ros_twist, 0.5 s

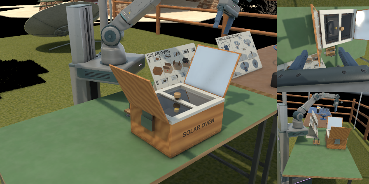R 650 -57 437, -20 -37 -91, -44 -79 42, 80. Base. Camera 787 -1354 656, -36 85 -39, 92 39 -2

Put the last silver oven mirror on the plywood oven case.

finished: true
